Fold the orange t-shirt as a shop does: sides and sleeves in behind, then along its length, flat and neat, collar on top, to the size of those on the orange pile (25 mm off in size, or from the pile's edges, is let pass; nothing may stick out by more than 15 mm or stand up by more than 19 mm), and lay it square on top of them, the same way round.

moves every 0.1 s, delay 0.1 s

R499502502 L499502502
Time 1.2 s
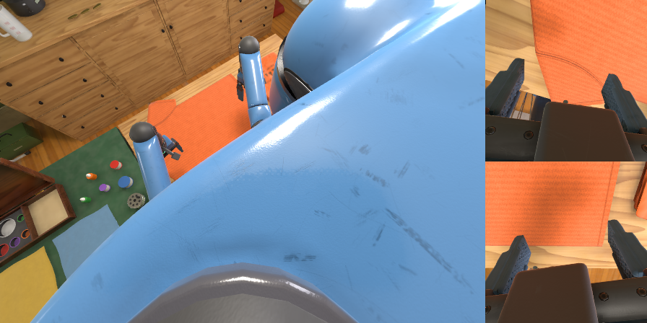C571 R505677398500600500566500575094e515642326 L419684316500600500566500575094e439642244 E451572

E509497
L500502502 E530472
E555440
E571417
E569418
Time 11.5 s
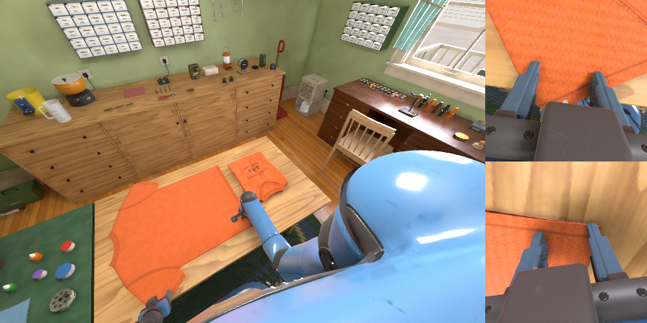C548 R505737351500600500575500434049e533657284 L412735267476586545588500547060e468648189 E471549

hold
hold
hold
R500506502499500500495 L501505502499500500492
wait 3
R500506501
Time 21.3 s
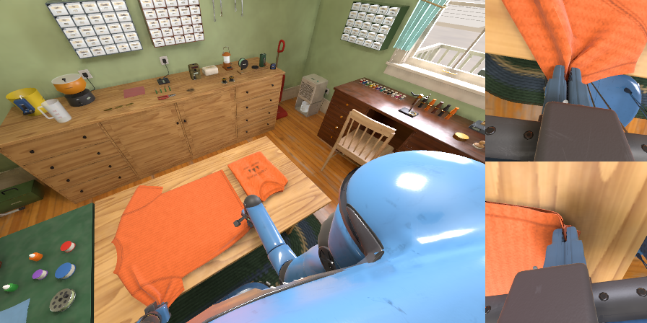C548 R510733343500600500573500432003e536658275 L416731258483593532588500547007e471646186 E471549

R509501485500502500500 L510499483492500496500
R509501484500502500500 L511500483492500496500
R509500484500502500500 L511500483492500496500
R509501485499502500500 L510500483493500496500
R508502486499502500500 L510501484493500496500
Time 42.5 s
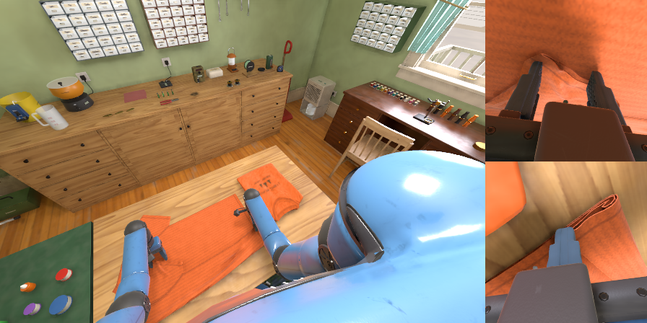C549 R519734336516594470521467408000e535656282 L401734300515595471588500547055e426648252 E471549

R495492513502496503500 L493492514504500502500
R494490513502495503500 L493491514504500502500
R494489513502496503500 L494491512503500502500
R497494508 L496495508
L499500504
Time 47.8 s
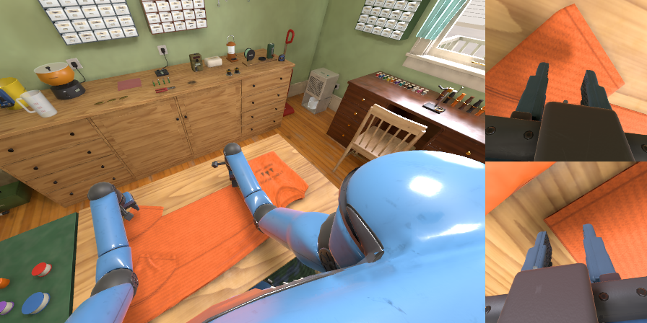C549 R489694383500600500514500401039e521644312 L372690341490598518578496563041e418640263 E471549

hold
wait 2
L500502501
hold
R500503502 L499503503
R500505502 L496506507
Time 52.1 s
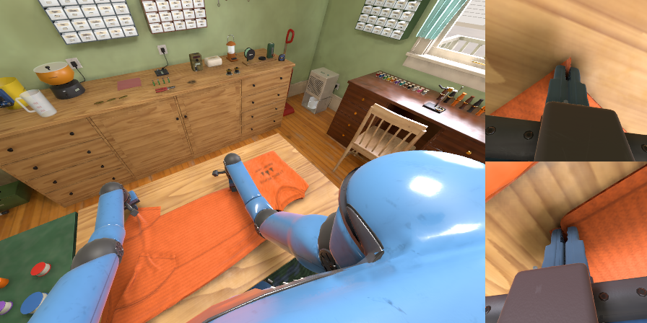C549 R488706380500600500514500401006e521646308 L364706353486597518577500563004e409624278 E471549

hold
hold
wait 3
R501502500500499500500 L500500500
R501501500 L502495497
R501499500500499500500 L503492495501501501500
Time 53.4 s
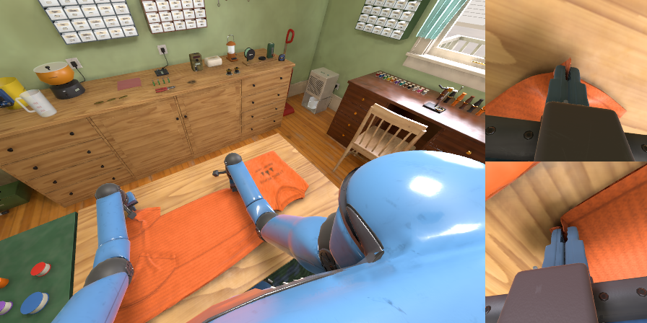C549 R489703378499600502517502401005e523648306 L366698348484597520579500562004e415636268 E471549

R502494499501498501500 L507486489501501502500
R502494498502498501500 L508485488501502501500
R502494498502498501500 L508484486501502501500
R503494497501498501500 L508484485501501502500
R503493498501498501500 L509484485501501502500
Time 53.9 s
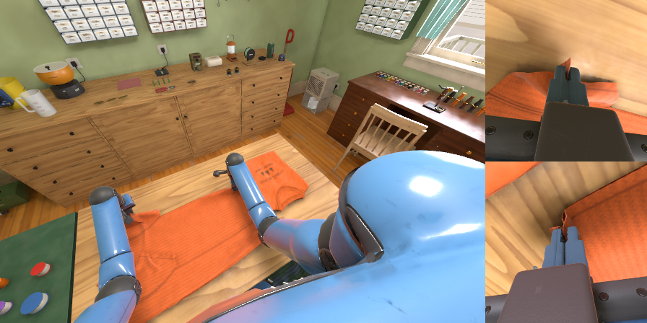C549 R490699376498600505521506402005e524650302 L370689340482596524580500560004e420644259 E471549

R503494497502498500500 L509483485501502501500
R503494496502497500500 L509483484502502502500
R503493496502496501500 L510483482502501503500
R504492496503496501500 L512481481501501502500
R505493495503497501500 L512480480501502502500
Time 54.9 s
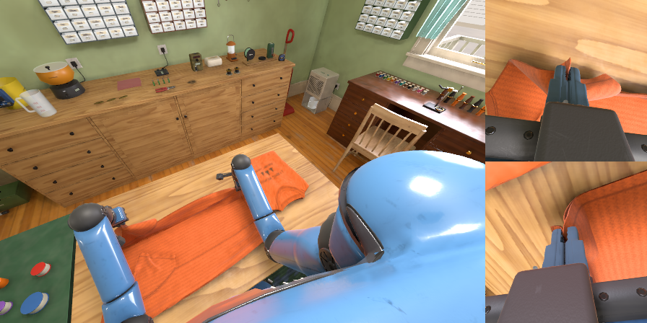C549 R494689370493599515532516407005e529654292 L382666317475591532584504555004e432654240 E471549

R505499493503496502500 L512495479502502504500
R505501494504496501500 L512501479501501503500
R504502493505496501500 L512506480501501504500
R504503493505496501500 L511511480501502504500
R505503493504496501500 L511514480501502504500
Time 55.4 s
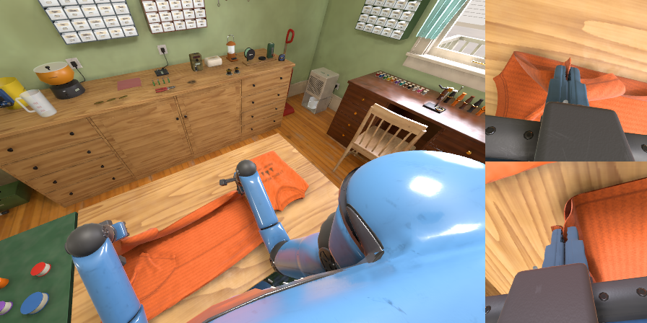C549 R497687365489597522539524411005e533656284 L389664305469588536585508552004e439657226 E471549

R505504493504496501500 L511516481502502504500
R505504493505496501500 L511518482502502504500
R504504494505496501500 L511517483501502504500
R504505494505496502500 L510517483501502504500
R504507495505497502500 L509517484501501504500
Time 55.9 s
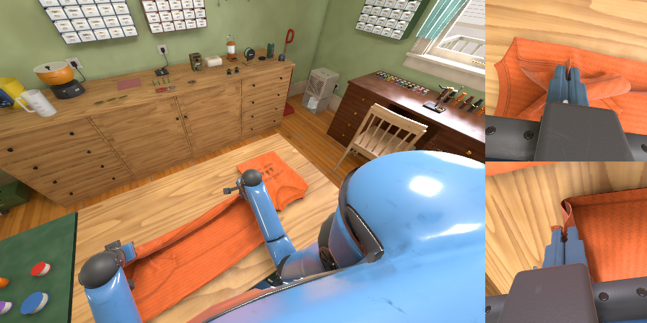C549 R499688361485594530545533417005e537658274 L395672294464584540586513549004e450657207 E471549

R503508495505497502500 L509518485501501503500
R503510495505497502500 L509519487501501503500
R503512495505498501500 L508520487501501503500
R503512496506498501500 L508519487501501503500
R502511497506498502500 L508518488501501503500
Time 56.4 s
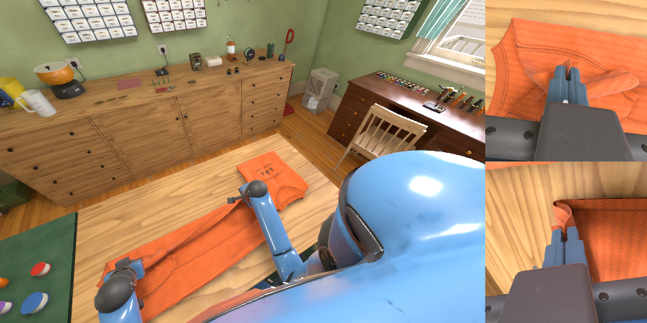C549 R501692357480590538548542424005e541658264 L400681285460581543586517548004e458653191 E471549

R502510497505498502500 L507516489501502503500
R502510498505498501500 L506515490501501502500
R502509499505498502500 L506514490501501502500
R502509498505498502500 L506513491501501502500
R501507498506498502500 L506512491501501502500
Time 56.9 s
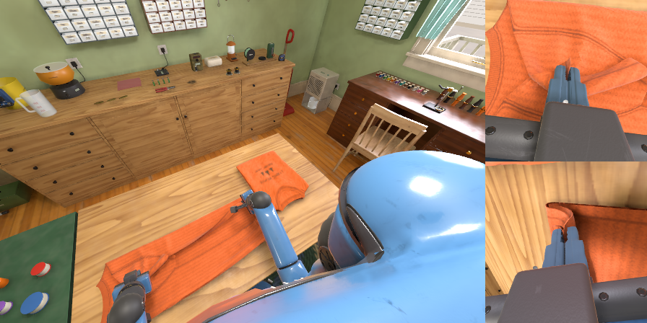C549 R502697355476585546550552431005e545657255 L403690278457578546586521546004e462648180 E471549

R501507499506498502500 L506512492501501502500
R502507499505499501500 L505511493
R501506499504499501500 L504509493501500501500
R500506500504499502500 L504509494501500502500
R501506501504499502500 L504508495
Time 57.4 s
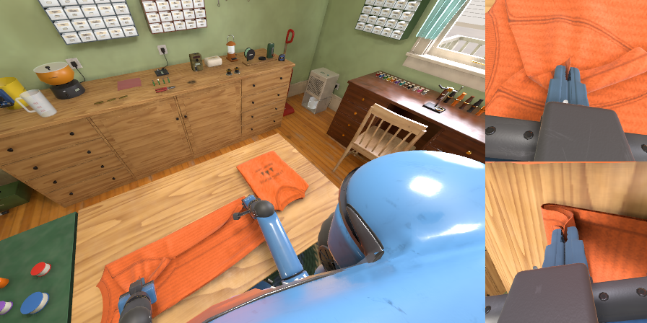C549 R503700354472580554550560438005e547656249 L406695273455576548586522546004e464645173 E471549

R501505500503499501500 L504507495500501501500
R501505500503499501500 L503507496500501501500
R500505500503499501500 L503506497
R500504501 L502505497500500501500
R500503501501500500500
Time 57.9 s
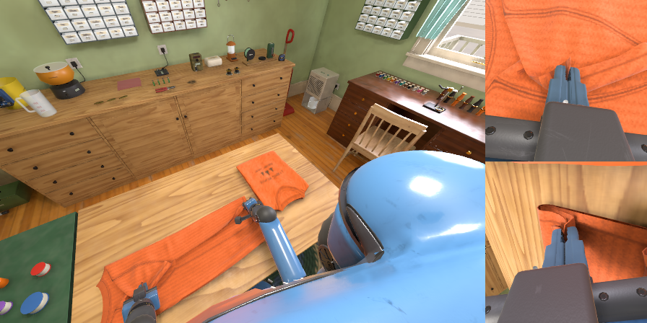C549 R503702354469575558550565443005e548655245 L408698270454574549586524545004e464642169 E471549

L500502500
hold
hold
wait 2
L501501501
R501501501 L501500500
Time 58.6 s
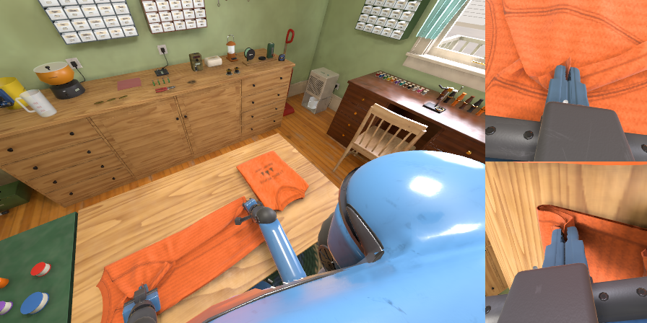C549 R503702354469575559550566443005e548655245 L408699269454574549586524545004e464642169 E471549

hold
L500501501
hold
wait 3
R500501502499500500500 L498498504500500499500
R500499502497501499500 L496494508
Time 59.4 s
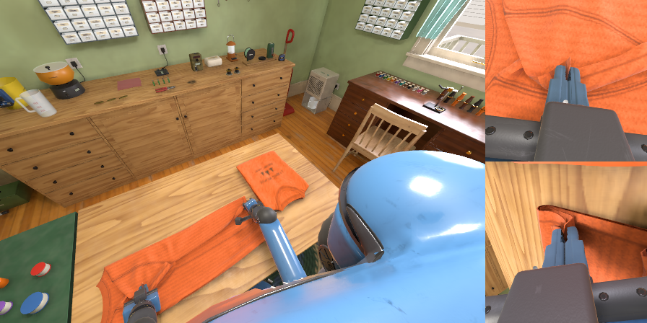C549 R503702354469575559550566443005e548655245 L408699269454574549586524545004e464642168 E471549

R499497503495501499500 L495492511499499499500
R498497504494501499500 L494491512498499498500
R498496505494502498500 L492488514498499498500
R498495505493502498500 L491486516499499498500
R498494504492502498500 L491485518499499497500
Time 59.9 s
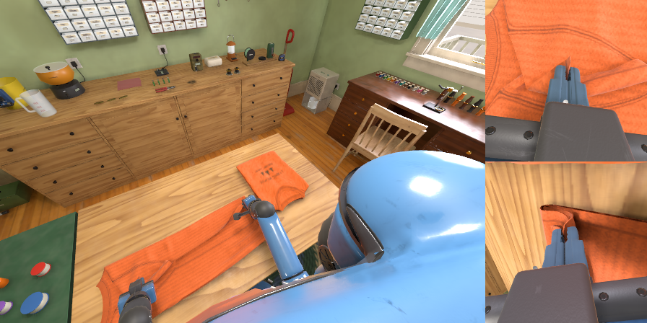C549 R503699355472580553550559437005e547656250 L405693274455576547586522546004e463646175 E471549

R498493505492503497500 L490482520498499497500
R498492507492503497500 L488479522497499497500
R497491508492503498500 L487477524497498496500
R496490509491504498500 L486475526497498495500
R496490510491504497500 L486474527497498494500
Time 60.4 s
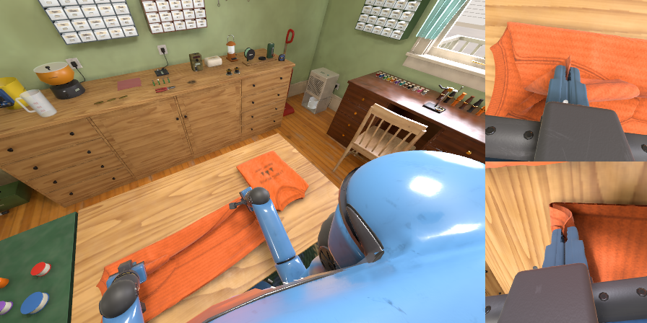C549 R501694357478588542549547426005e543658261 L399682285459580543586519547004e458653191 E471549

R496492511491504497500 L486476527497498495500
R495494511492504498495 L486480528498498495500
R494496511493504498500 L485483529498497494500
R494498511493504498500 L485485529497497494500
R494498512493505498500 L486488528497498495500
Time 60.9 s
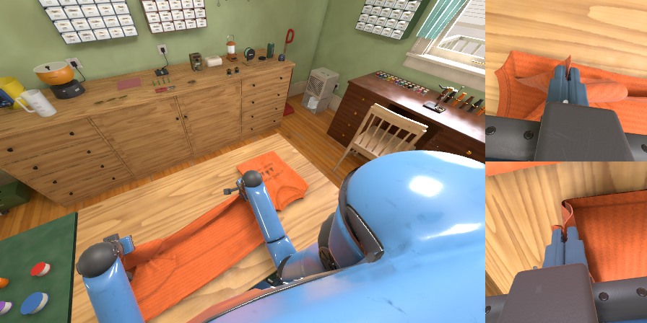C549 R499689362485595529544533416005e537657276 L391669300466586538586511550004e444658218 E471549

R495499512494505498500 L486491527498498495500
R495501511495504499500 L487495526499498496500
R496502510495504499500 L488499524499498496500
R496502509496503499500 L489503521498498497500
R496503509497503499500 L490506520498499498500
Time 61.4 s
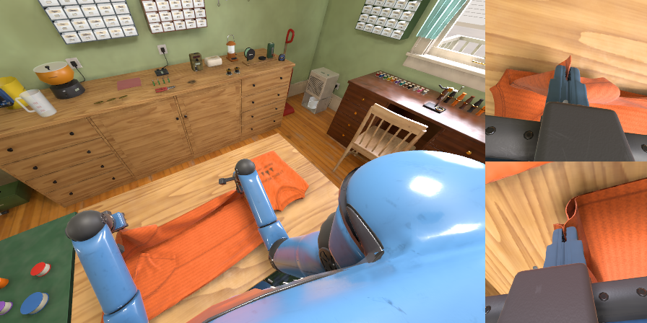C549 R496688368490598519537522410003e532655287 L384664314473590533585506553004e433655237 E471549

R497505508498503499500 L491509519
R497506507498502499500 L492511517499499499500
R497507506498502500500 L493511515499499498500
R497507506498502500500 L494512514
R498506505498502499500 L494512512499499499500
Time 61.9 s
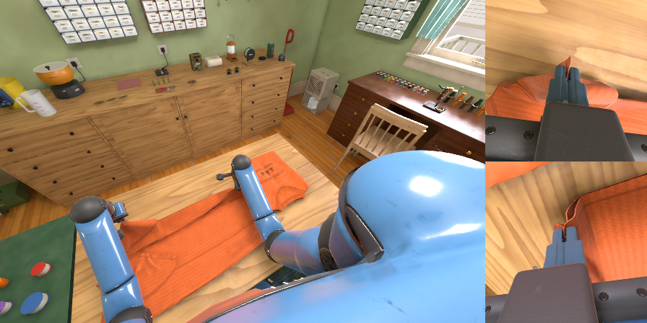C549 R494690371492599515533517407003e529654293 L379668324476592530584504555004e428651245 E471549

R498506504498502499500 L495512510
R499506504 L496511509
R499505503499501500500 L498510507500500499500
R500502501 L501504502500500500500
R501499500500499500500 L503498496
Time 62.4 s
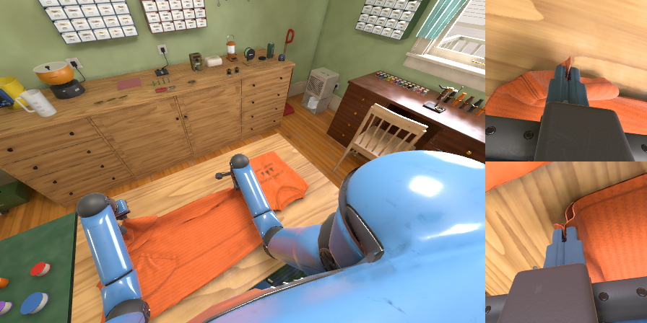C549 R493692373494599513531514406003e528653295 L376674328477593529583503555004e427650248 E471549

R502498498501498501500 L505496492501501501500
R503498498502499501500 L505495491
R503498497502499500500 L506495489501500501500
R503497496502498500500 L507496488501500502500
R503498496502497501500 L508497487502501502500
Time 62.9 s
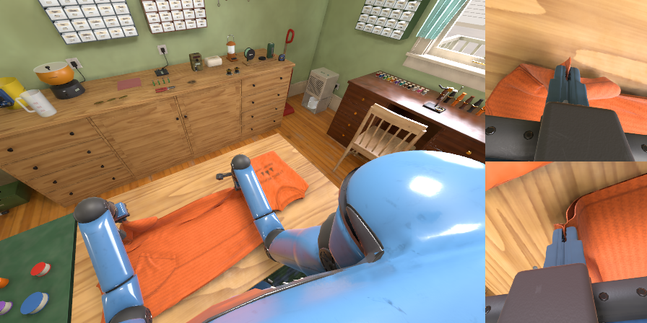C549 R494690372493599515533517407003e529654293 L379671324476592530584504555004e429652244 E471549

R504498496502497501500 L508498485502501502500
R505499494502498501500 L509499483501501502500
R505499494502498501500 L510499483501501503500
R504501494503497501500 L511501482502502503500
R504502493505496501500 L511504481502502504500
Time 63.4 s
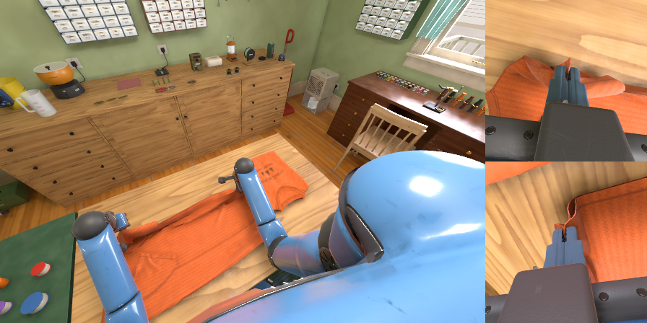C549 R496688368490598519537521410003e532655288 L383669314472590534584506553004e435655234 E471549

R505503492505496502500 L511508480502502505500
R506504492506496502500 L511512479502502505500
R506505491506495502500 L512515479502502505500
R505505491506495502500 L512516480502502506500
R505506492507496502500 L511517480501502505500
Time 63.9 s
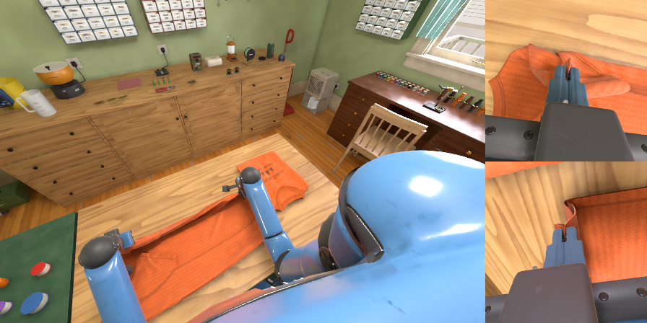C549 R498689363485595528544532416003e536657277 L390674302466585539586511550004e445658217 E471549

R505509493508496502500 L511519481502502504500
R504511494508496502500 L511521482502502504500
R503513494508497502500 L511522482502502504500
R503514494508497502500 L510522483502502504500
R503513495507496503500 L509520484502502503500
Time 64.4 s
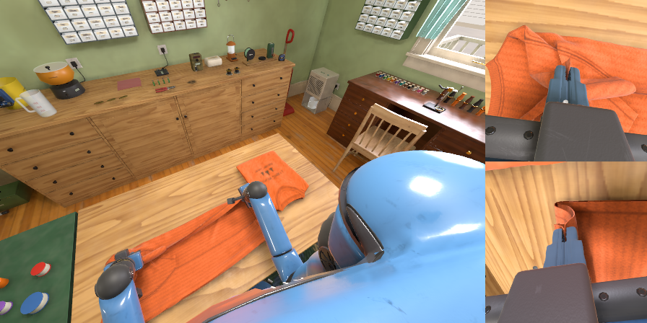C549 R501694358479589540548545425003e542658263 L396684291460581544586517547004e455655198 E471549

R503511496508497503500 L509518485502502503500
R503511497508498502500 L508517487502502503500
R502510498508497502500 L507515488502501503500
R502509498507497502500 L507514489502501502500
R502508498506498502500 L506512491502501502500
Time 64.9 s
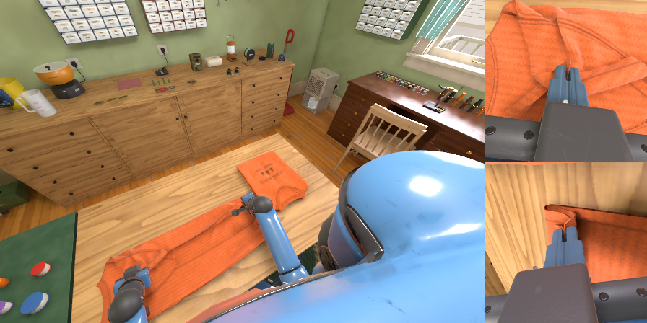C549 R502699356473581552550558436003e546656252 L400693282457576548587520545004e462650184 E471549

R501507499506499502500 L505511492502501502500
R501506499505499502500 L505509493
R501505499504499501500 L504507495501501501500
R501504500 L502505498
hold
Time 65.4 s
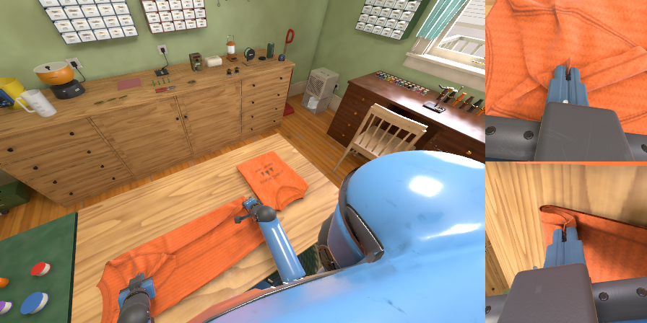C549 R503702354469575559550565443003e548655246 L403698278456573552587521544004e465647178 E471549

hold
hold
hold
hold
R501501500499500500514 L501501500499500499509
R501501500498500500513 L501501499499500499520
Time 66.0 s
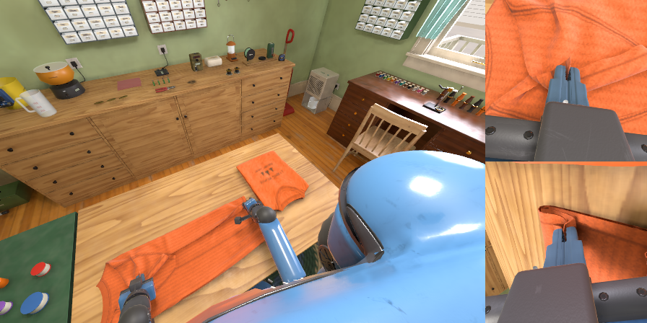C549 R503702354469575559550565443003e548655246 L403698277456573552587521544004e466647178 E471549

R501501500498500499500 L501501499499499499500
R501500499498499499518 L502501499499499498524
R501499498498499499500
R502499498498500499507 L501501500499500499506
R502499499498500499500 L501501500499500498500
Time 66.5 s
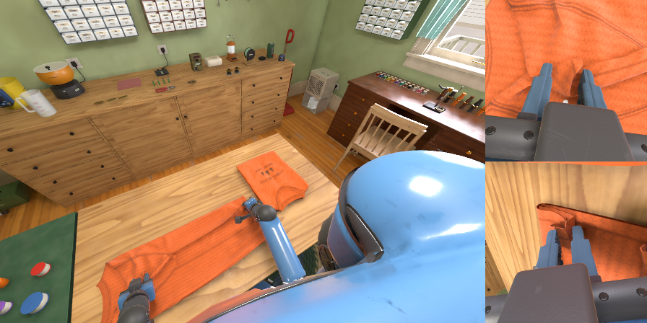C549 R503701353470577556551562441022e548655246 L404698276458575550587519545039e466646178 E471549

R502499499498500499500 L500501501499500498505
R502498498497500498500 L501500501498499497500
R502497497496500498500 L501498501497499496505
R502496497495500498500 L502496502496499495500
R503496496495500497500 L503494504497499495504
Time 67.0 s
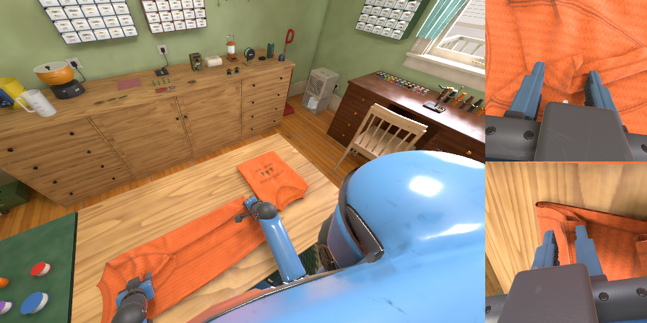C549 R505698351472581552553558438023e548655246 L404697276462579547588516545049e466647180 E471549

R503495496495500497500 L503493504497499495500
R502495496495500498497 L502493504497499495500
R502496497495500498500 L502494505497499495500
R502498498495500497495 L503495506496499495500
R501500500496500497500 L503498507497499495500
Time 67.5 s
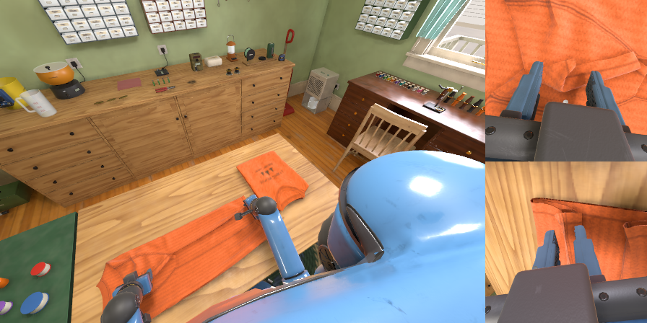C549 R506695348476587544556549433018e547656249 L405692278469585542588510546053e463650185 E471549

R500502502496500498495 L501501508497500496500
R498503505496500498500 L499503511497500496500
R496503508497500498496 L499504514497499496500
R495504510497500498500 L497504517497499496500
R495504512496500499500 L496505519497500496500
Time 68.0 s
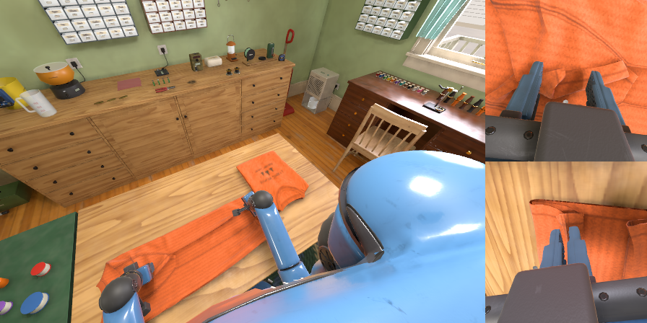C549 R505695350480590538558542430009e545657255 L406693283475590536588505547053e458654193 E471549

R495504513496500499500 L496506519498500496500
R495504512497500498491 L497506518498500496500
R495505510497500498500 L497506515497499496500
R496505509497500498500 L498506511497499497500
R498505506497500499500 L499507506498500498500
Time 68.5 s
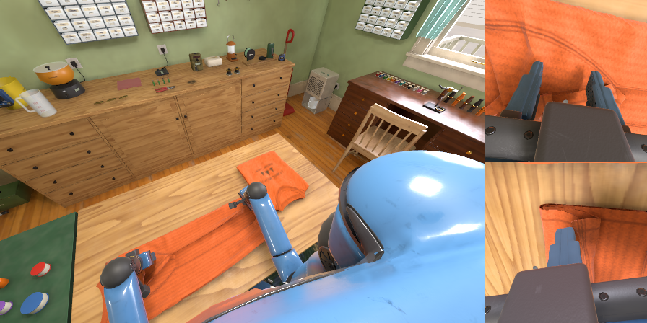C549 R502697356483593532559536427000e541658264 L404695292482593532588501547053e452657204 E471549

R499507503 L500508503499500498500
R500509503 L500509501
R500512502 L501511500
R500512502 L501512500
R500512502 L501511500
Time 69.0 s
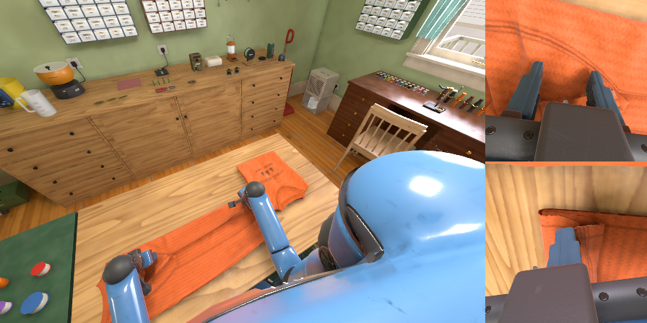C549 R502701357484594530559534427000e540658267 L404700293484594530588500547053e450657207 E471549

R501510502 L501508500
R501507501 L501505499
L502503498
R501502500 L503502496
R503502498 L504502494
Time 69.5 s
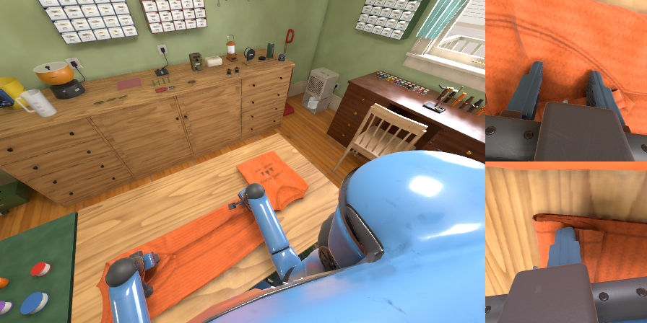C549 R502704357484594530559534427000e540658267 L404702291484594530588500547053e451657205 E471549

R504502497 L505502493
R504502496 L506501492
R504502495 L507501490
R504502494 L507502489
R505502494 L507502488
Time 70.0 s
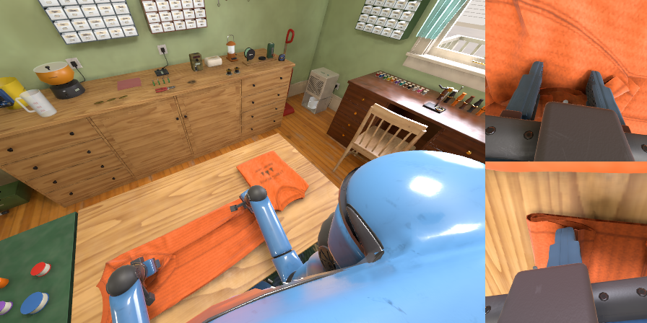C549 R504704355484594530559534427000e541658264 L407702286484594530588500547053e454656200 E471549

R505502493 L508502488
R505502493 L508501488
R505502494 L508501487
R505502493 L508502487
R505502493 L508502488
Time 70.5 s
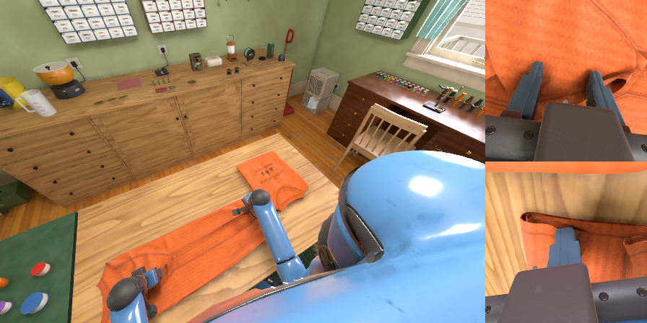C549 R506704350484594530559534427000e543657259 L412702278484594531588500547053e458654192 E471549

R505502494 L508501489
R504502495 L507501490
R503502496 L506502491
R503501497 L505501492
R502500498499500499500 L504500493
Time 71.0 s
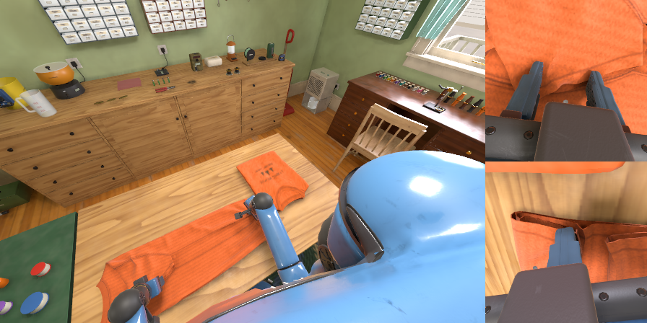C549 R509704347484594530559534427000e544657255 L415703272484594530588500547053e462651185 E471549

R502498498 L504497494499500500500
R502494498499500499500 L504494495498500499500
R502491498 L503491495
R501488499498500500500 L503489495499500499500
R501487499 L503488495
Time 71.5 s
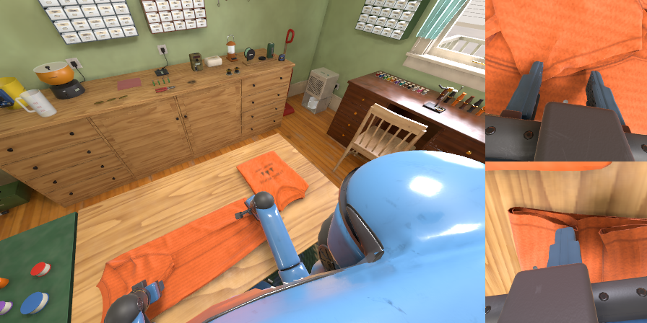C549 R510700345485595529560532426000e545657254 L417699268485595529588500547053e463649182 E471549

R501487500499500499500 L503488497499500500500
R501493500 L502493499
R500499501 L501499500499500500500
hold
hold
hold
